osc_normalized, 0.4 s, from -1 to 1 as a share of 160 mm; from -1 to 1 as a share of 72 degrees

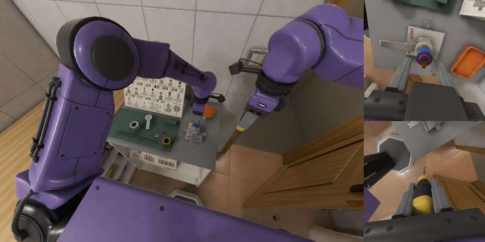R 377 -118 357, 0 0 -100, 94 -33 0, 30. L 509 33 159, 0 0 -100, 100 -1 0, 52. Base. Head 14 54. Camera 120 18 653, 56 14 -81, 25 -97 0

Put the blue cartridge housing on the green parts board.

[0.000, 0.000, 0.000, 0.000, 0.000, 0.000, 0.57, -0.002, 0.001, -0.234, 0.000, 0.000, 0.000, -0.10, 0.000, 0.000, 0.000, 0.000, 0.000]
